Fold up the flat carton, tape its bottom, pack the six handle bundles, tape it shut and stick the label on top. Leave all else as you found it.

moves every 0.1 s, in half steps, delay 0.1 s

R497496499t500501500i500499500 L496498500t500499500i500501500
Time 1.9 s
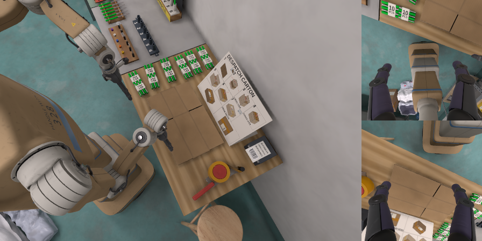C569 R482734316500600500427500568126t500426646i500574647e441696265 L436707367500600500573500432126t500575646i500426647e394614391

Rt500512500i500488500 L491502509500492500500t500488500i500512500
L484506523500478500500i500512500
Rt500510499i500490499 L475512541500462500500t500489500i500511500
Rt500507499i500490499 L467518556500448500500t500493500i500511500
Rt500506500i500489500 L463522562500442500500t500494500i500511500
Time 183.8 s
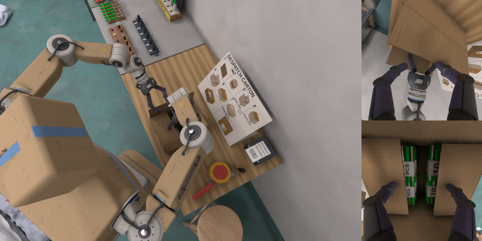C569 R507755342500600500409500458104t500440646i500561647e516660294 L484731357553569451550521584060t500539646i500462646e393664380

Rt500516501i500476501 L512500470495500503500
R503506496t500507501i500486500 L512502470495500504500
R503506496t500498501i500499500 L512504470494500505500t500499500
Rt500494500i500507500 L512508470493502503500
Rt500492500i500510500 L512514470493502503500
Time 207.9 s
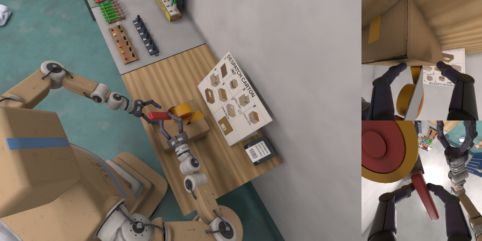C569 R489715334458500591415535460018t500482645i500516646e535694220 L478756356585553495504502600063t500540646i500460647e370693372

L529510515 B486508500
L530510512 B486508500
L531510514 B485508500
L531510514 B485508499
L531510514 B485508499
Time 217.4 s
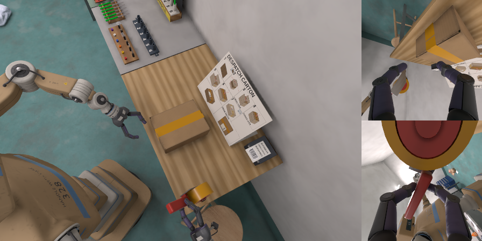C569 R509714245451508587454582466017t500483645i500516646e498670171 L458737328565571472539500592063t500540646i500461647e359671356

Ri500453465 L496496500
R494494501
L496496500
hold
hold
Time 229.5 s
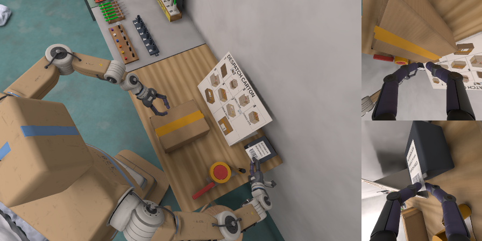C569 R602765295515547587492588454001t500493647i500510647e540697226 L489737354567571476534500594015t500516646i500485646e388671375

Rt500504498i500493497 Lt500497499i500505499
Rt500508495i500488493 Lt500501501i500499501
Rt500512494i500484491 Lt500496499i500505498
Rt500511494i500485492 Lt500501501i500498501
hold
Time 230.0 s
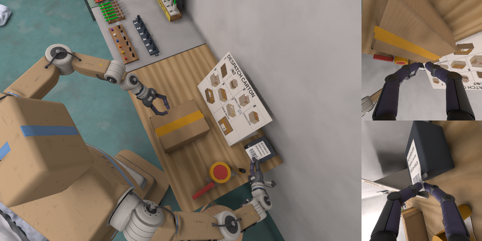C569 R602765295515547587492588454000t500494646i500507646e540697226 L489737354567571476534500594009t500514645i500488645e388671375

hold
Ri500486493
hold
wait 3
R491490495
R482480491
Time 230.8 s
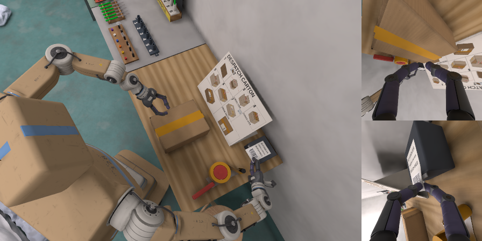C569 R602765295515547587492588454000t500494645i500507646e540698226 L489737354567571476534500594013t500516646i500486647e388671375

R472468484
R464452482
R464440484
R464436486
R445438497502494499500 L496498506
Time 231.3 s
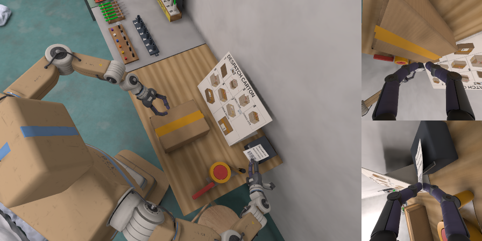C569 R596756292516547587492588453000t500494645i500506646e540688210 L489737353567571477534500594013t500516646i500486647e388671375

R413446513504488498500 L494498516500498500500
R388456530504484498500 L493496523500496500500
R380464542504482498500 L493496523500494500500
R383470552504482498500 L494496525
R388476558504482498500 L494498525501496502500
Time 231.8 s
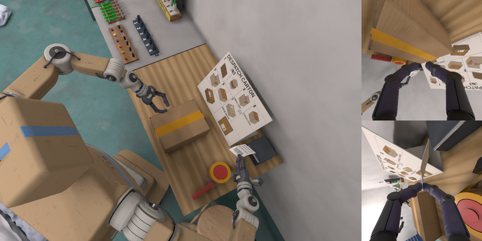C569 R573744297508546589497589454000t500494645i500506646e540673201 L488737358567571478531500595013t500516646i500486647e387671376

R390480566504484498500 L493498523501496502500
R393484567504484498500 L493496523501496502500
R394486571502484499500e507536528 L494496525500496500500
R397490572500486500500e507544537 L493496523500496500500
R396492575500486500500 L493498523500496500500
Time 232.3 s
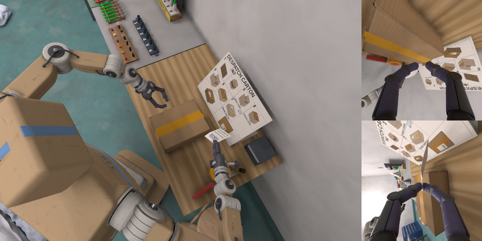C569 R545740314496544590505590456000t500494645i500506646e541677204 L487737364567572480528500596013t500516646i500486647e386670376

R393494572500486500500 L493496523501496502500
R393492572499486498500 L493498523501496502500
R392492570497486499500 L494496525501496502500
R393494567496486502500 L492498524500496500500
R390494566496486502500 L492496524500494500500
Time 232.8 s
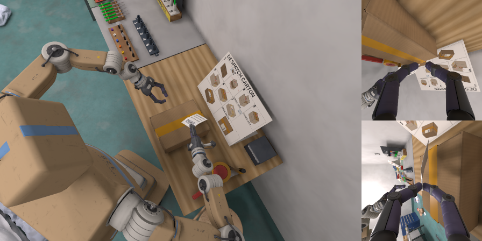C569 R517739333486544588511590457000t500494645i500506646e540693217 L486737371567573483525500597013t500516646i500486647e386669377

R392494566496486502500 L493498523
R398496560496486502500 L495496522501496502500
R415498550496488502500 L495496518
R438498537498492501500 L494496512500498500500
R461496521 L496498506
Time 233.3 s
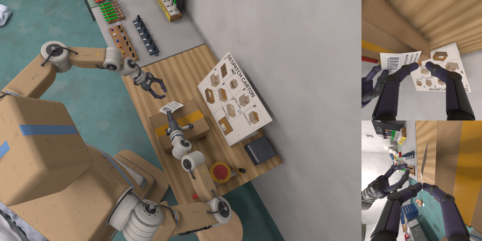C569 R490738349474547585514588455000t500494645i500506646e535705239 L485737377567573485521500598013t500516646i500486647e385669377

R483498506500498500500 L496498502
R496498500
hold
hold
hold
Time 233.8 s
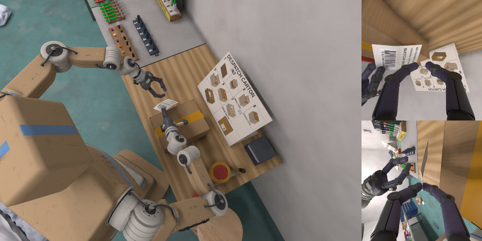C569 R485739352472547584515588456000t500494645i500506646e533707244 L485737378567573486521500598013t500516646i500486647e385669377

hold
R501498497
hold
hold
hold
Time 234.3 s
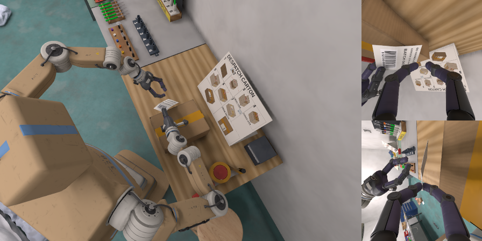C569 R485739352472547584515588456000t500494645i500506646e533707243 L485737378567573486521500598013t500516646i500486647e385669377

B500501496
R497498499 B500504486
B500508471
B500512457
B500516444
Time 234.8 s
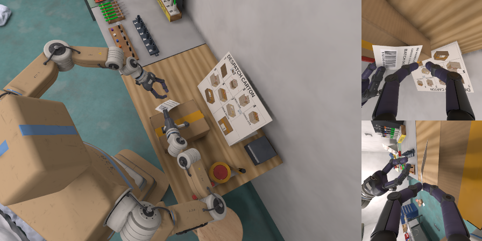C569 R488739349476547585513588455000t500494645i500506646e531707239 L488737376566573483525500597013t500516646i500486647e388669379

B501519434
B501520430
B501520426
B500519429
B500518433
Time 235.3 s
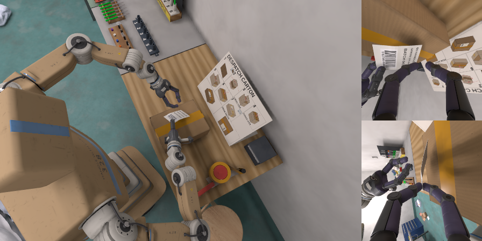C569 R497739336497547588502588453000t500494645i500506646e513707218 L504737362560573468547501588013t500516646i500486647e408669388

B500516443
B501513455
B500509470
B500504485
hold
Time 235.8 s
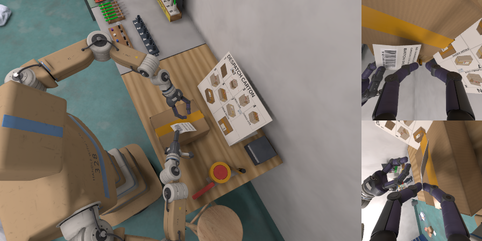C569 R503739323513547587493588454000t500494645i500506646e496707205 L514737347553573457563501578013t500516646i500486647e425669391

hold
hold
hold
R503512496500494500500 L509518473
R507528492500490500500 L523538451
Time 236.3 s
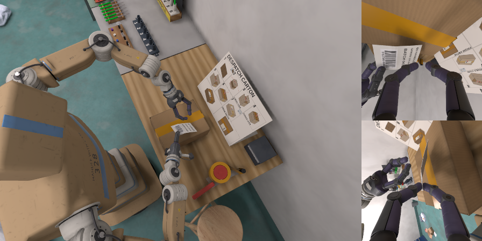C569 R503739322514547587493588454000t500494645i500506646e495707204 L515737346553573457563500577013t500516646i500486647e426669391

R507540492500492500500 L518542460
R503546496 L506536484502500499500
R496540502 L497532499
R496532502 L494536501
R497516499 L496534502
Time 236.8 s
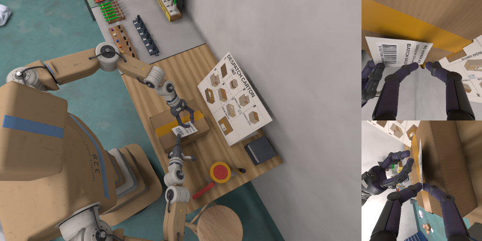C569 R504749322509547588495588453000t500494645i500506646e493709204 L519748339552573457563500577013t500516646i500486647e430676383

R497504499 L497534499
L497528499
L496518500
L494510501
hold
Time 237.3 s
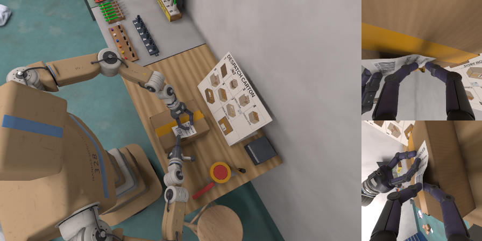C569 R504751321510547588495588453000t500494645i500506646e492710204 L519755339553573457564500577013t500515646i500485646e430681381

Li500499500
hold
Rt500507497i500490496
Rt500502499i500497499
Rt500499500i500501500
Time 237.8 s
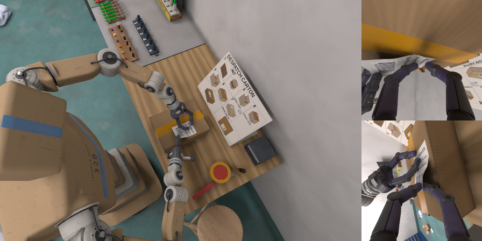C569 R504752322509547588495588453000t500494645i500506646e492710204 L519755339554572457563499577013t500515646i500485646e430681381

Rt500497500i500503500 Li500499501
Rt500495500i500505500
Rt500492500i500508500
Ri500508500
Ri500508500 Lt500502501
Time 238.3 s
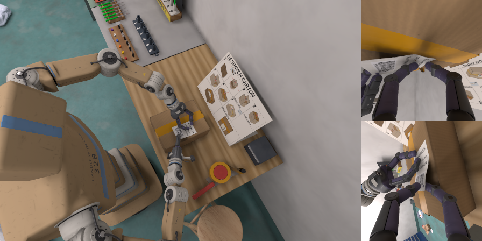C569 R504751322509547588495588453005t500489645i500510646e492710204 L519755339554572457563499577013t500515646i500485646e430681381

Ri500508501
R498494496t500499501i500509502
R498490492i500509502
R496492482
R495496471 Li500499501
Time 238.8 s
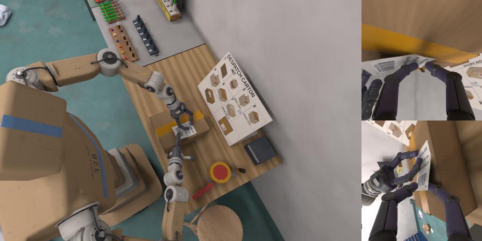C569 R504750322509547588495588453016t500484646i500517647e493710204 L519755339554572456563500577013t500515646i500485646e430681381

R492496464
R491496462i500498499
R489496463i500497499 Li500502501
R490498465i500496498 Li500504501
R492498475i500496498 Lt500499500
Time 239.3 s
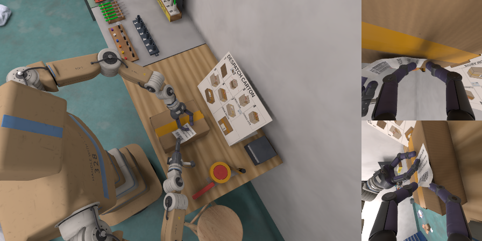C569 R504750314510546588496589454019t500484646i500520648e492708197 L519755339553572456564500577019t500517646i500481647e431681380

Ri500496498 Li500506500
Ri500496498 Li500506499
Li500507499
Li500508499
Ri500499501 Li500508498
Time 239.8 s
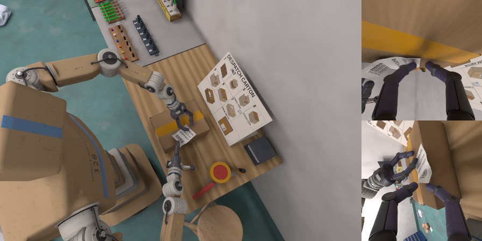C569 R503750311510547588495588453015t500484646i500515646e491707194 L519755338553572455564501577017t500516646i500482648e431681380

R501494497i500500501 L497508508i500508498
R505484482 L497504508i500509498
R508476470 L496496506i500508498
R509474463 L493486503
R509474463 L483478493t500501500i500500499
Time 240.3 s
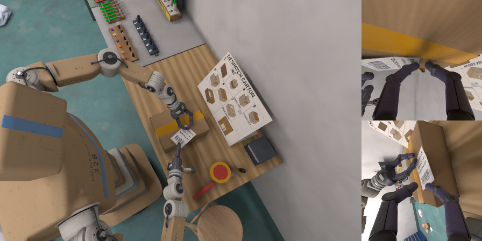C569 R504747307510547588495588453014t500484646i500515647e491704191 L519755339553573456563500577009t500515646i500489646e431681380

R507474463 L461482474i500496501
R508474465 L453498467i500495501
R509474464 L468522480i500496501
R510474466 L488528493
R510474466 L495518498
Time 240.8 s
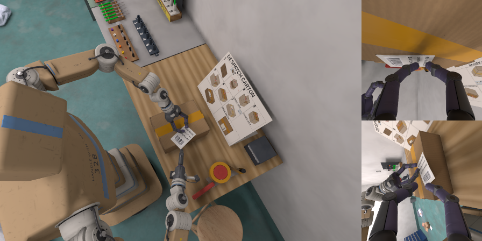C569 R507741298510547588495588453014t500484646i500515647e491696182 L512754334553573457563500578012t500516646i500487646e427681385

R508480471
R504488485 Li500498501
L495504498
L493486499i500497501
L478476491
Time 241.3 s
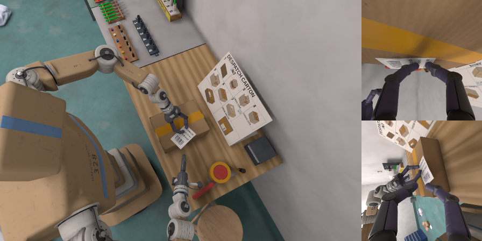C569 R510737292510547588495588453014t500484646i500515647e490690177 L512755334554573457563499578012t500516646i500487646e427682385

L448478476e483484528
L436500473i500501500e481500525
L461522483i500501500
L486530494
L495518498
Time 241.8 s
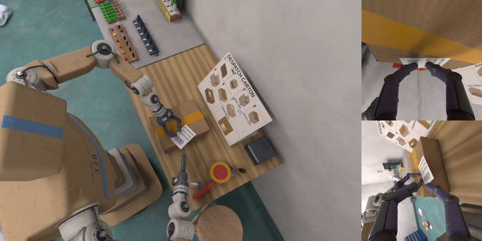C569 R509737292510547588495588453014t500484646i500515647e490690177 L502754330553573457563500578014t500516646i500485647e423681390

hold
hold
L495506503
L494486501
L491462500i500499500
L489434496i500499500
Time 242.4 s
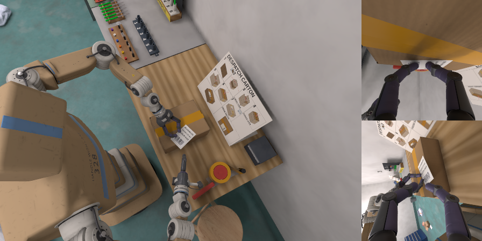C569 R510737292509547588495588453014t500484646i500515647e490690177 L502754329553573457563500577014t500516646i500485647e423681390

L487438495
L493466499
L498488501
hold
hold
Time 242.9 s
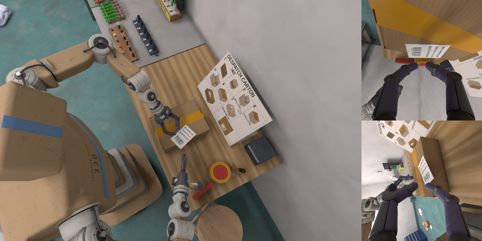C569 R510737292509547588495588453014t500484646i500515647e490690177 L501744329553573457563500577014t500516646i500485647e423675393

R494524516500496500500t500494500i500506500 L493506519
R490552534500492500500 L489516541
R487578551500488500500 L485526565
R485590561500486500500 L485532574
R488566553 L489534552
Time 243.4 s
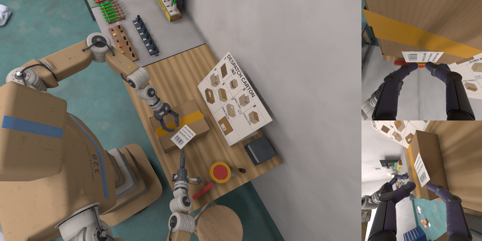C569 R508747298505547588498588453025t500479646i500520647e491698184 L499747336553573457563500577014t500516646i500485647e419677397

R493528537 L493530517
R497508526 L496522500
R500502522 L496514497
R501500520 L497510499
R498500519 L498508501
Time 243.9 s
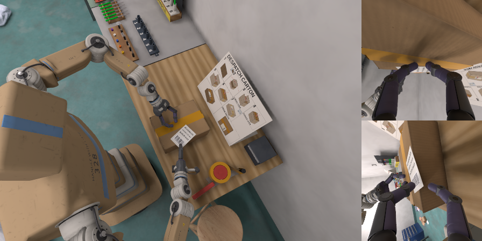C569 R507757308501546589499589454026t500478646i500521647e492707195 L498755343553573457563500577014t500516646i500485647e416681398

R497500512
hold
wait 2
Lt500502501
Rt500505501i500492500 Li500501500
Rt500504501i500493501
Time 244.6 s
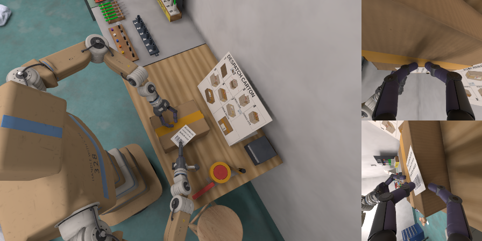C569 R507758311501547588499588453026t500478646i500521647e492708197 L498755343554573457563499577013t500514645i500485647e416681398

Rt500505501i500493501 Lt500503501
Rt500507499i500492499
Rt500507499i500493499 Lt500503502
Rt500507499
Lt500503502i500499500
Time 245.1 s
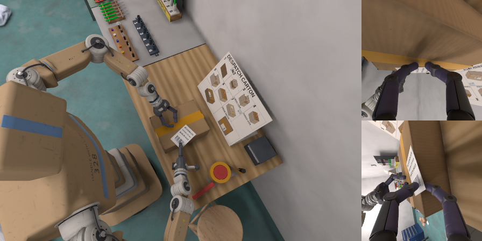C569 R507758311501547588499588453007t500487647i500510647e492708197 L498755343554573457563499577012t500515645i500486646e416681398

Lt500504502
hold
Rt500501499
Rt500502499
Rt500502499 Lt500505502
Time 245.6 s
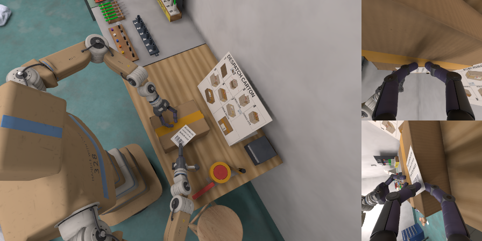C569 R507758311501547588499588453001t500491646i500509647e492708197 L498755343554573457563499577013t500515646i500485647e416681398

Rt500502499
Rt500504498i500496498
Rt500505497i500494496
Rt500505497
Rt500506498i500493496
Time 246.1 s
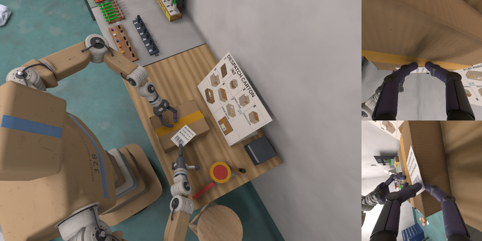C569 R507758311501547588499589453000t500493645i500508646e492708197 L498755343554573457563499577013t500515646i500485647e416681398

Ri500491495 Lt500506502
Rt500506499i500490495
Rt500505499i500489495
Rt500505499i500488495
Ri500489496
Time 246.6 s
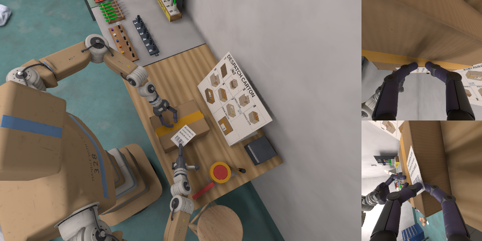C569 R507757311501547589499589453000t500493646i500507645e492708197 L498755343553573457563499577014t500515646i500485647e416681398

hold
hold
hold
R498496501 Lt500506502
R498492501
R499488503
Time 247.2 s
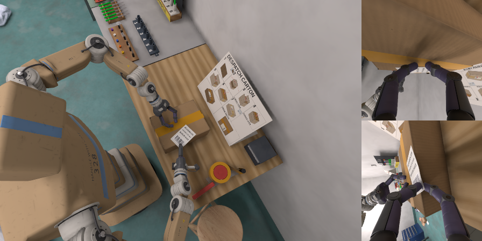C569 R507757311501547588499588453000t500493646i500506646e492708197 L498755343553573457563499577014t500515646i500485647e416681398

R499486503
R499484503
R501484502
R501484502
R501484502t500500498i500499499
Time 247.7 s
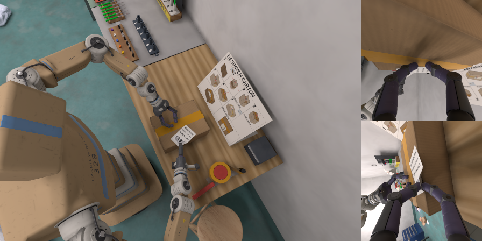C569 R507755312501547588499588453000t500493646i500507646e493707197 L498755343553573457563499577014t500515646i500485647e416681398

R500484500i500499498
R500484500t500498498i500497497
R499484503t500499499i500493496 Lt500507502
R499484503t500501500i500488495
R500484500i500486494
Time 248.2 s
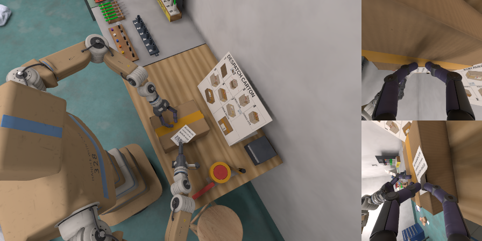C569 R507752312501547588499588453004t500492644i500512647e493706197 L498755343553573457563499577014t500515646i500485647e416681398

Rt500503501
R497490499500498500500t500504501
Rt500505500
hold
R497498499500500500500t500503498 L497498499500500500500
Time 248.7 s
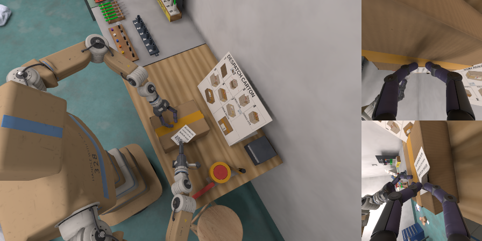C569 R507751312501547588500588453001t500494647i500512647e494705197 L498755343553573457563499577014t500516646i500485646e416681398

Rt500501497
hold
L498498501t500503501
Lt500502501
Rt500503499i500498500
Rt500505499i500490496 Lt500501501
Rt500507498 Lt500500501
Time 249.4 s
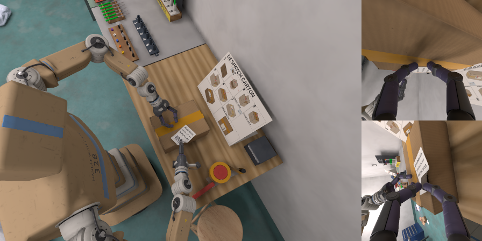C569 R507751312501547588500588453001t500493645i500511647e494705197 L498755342553573457564499577017t500519647i500485646e415681398

Rt500507498i500489495
R496496502 Lt500499500
hold
Rt500504497 Lt500499499
Lt500498499
Lt500498499
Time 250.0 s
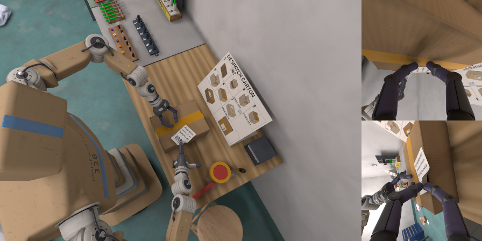C569 R507751312501547588500588453000t500495645i500511647e494705197 L498755343553573457563499577016t500518647i500485646e415681398

Lt500498499
Lt500498499
Lt500498499
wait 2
R496494502 L498502501
R497492504 L498506501
R498490505 L496508502t500501501
R499486507 Lt500499500i500502500
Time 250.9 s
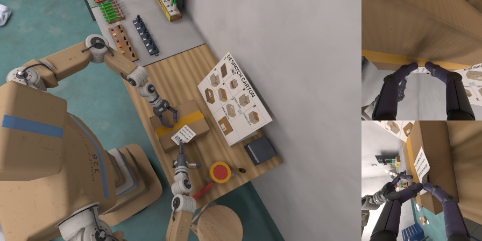C569 R507751312501548588500588452000t500495644i500512647e494705197 L498755343554572457563499577013t500515645i500485646e415681398

R500484509 Lt500496498i500508497
R500482509 Lt500492497i500514495
R500482509 Lt500502501i500499501
R498482510
R498480510 Lt500505503i500492503
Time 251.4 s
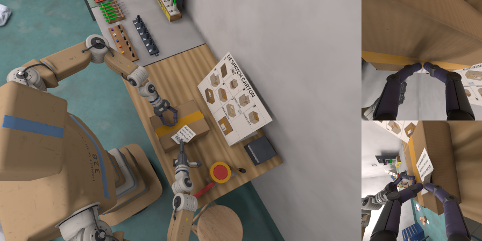C569 R508748313501548588499588452004t500495644i500515648e495704198 L499755343554572457563499577005t500512644i500491645e415682398

R498480510 Lt500505503
R498482510t500499500 Li500495502
R498482510 Lt500505502i500498501
R501484506t500498501i500482493
Rt500499501i500485495 Lt500506502
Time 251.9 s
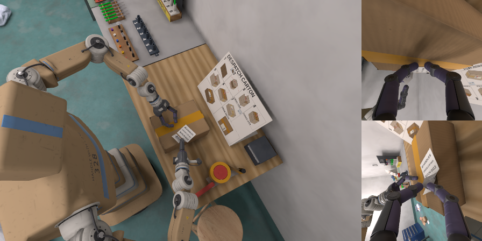C569 R508745316501547588500588453002t500495644i500513648e496704199 L498755343554572457563499577011t500513645i500486646e415681398

Rt500501500i500495498 Lt500506502
Lt500506502
Lt500507502
R498498501 L498498501500500500500
Lt500507503i500498501
hold
